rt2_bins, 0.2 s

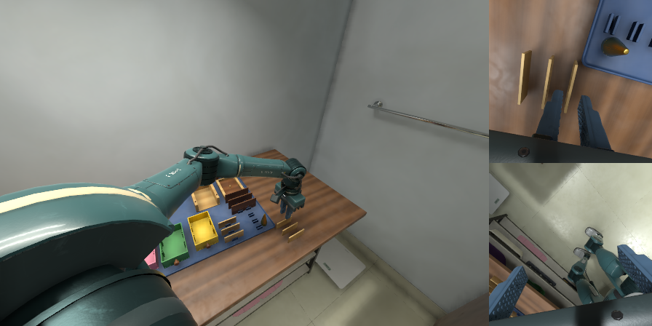R 370 -278 419, -1 -1 -100, -76 -65 1, 110. L 556 232 76, -1 0 -100, 36 93 0, 20. Base. Head 40 34. Camera 98 57 625, 63 53 -56, 64 -77 0

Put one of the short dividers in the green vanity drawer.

0 128 128 128 128 128 128 0 129 126 117 128 127 129 208 128 128 128 128 128
